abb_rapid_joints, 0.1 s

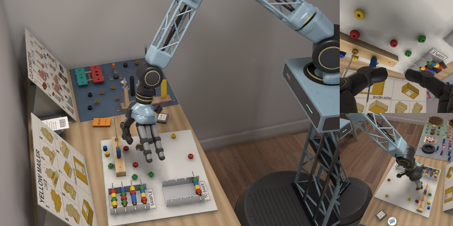R joints 25 50 31 104 -15 16 -114, 789 65 115, 27 30 -92, -54 84 12, 30, tips 0 -28 158, 30 122 159, 0 26 160, -30 123 159. Torso joints 585. Camera 841 1237 1228, -12 -76 -63, -99 16 0
MoveAbsJ [24.8,50.2,31.0,104.3,-14.8,15.9,-114.2], vmax, fine, tool0;
g_MoveTo 30.3;
Set_thumb [0.0,-27.8,157.7];
Set_index [30.3,122.3,159.1];
Set_middle [0.0,25.8,160.4];
Set_ring [-30.3,122.9,158.5];
Set_torso [585.2];

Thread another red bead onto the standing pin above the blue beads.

MoveAbsJ [24.5,55.3,29.9,104.1,-16.2,10.6,-114.6], vmax, fine, tool0;
g_MoveTo 30.4;
Set_thumb [0.0,-27.6,157.8];
Set_index [30.3,125.9,155.7];
Set_middle [0.0,25.5,160.4];
Set_ring [-30.3,124.1,157.6];
